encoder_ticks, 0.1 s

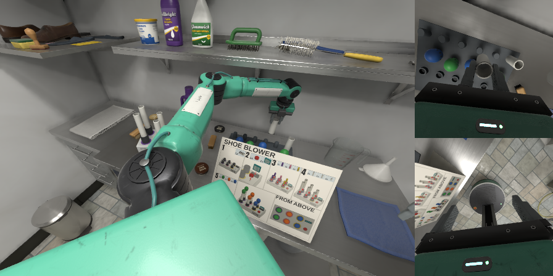R joints 111 25 -92 106 -70 91 -99, 499 -39 358, 0 0 -100, 0 -100 0, 110. L joints 97 53 -105 66 87 -77 64, 726 535 199, 14 16 -98, 77 -64 1, 32. Torso joints 759. Base. Head 65 40. Camera 93 78 659, 32 69 -65, 91 -42 0
3313,2334,1001,3255,1254,3089,920,110,3155,2647,852,2795,3034,1169,2780,32,759,0,0,2048,2786,2506

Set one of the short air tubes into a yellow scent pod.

3315,2334,1002,3252,1256,3091,918,110,3190,2734,832,2885,3030,1156,2796,22,756,0,0,2048,2786,2506
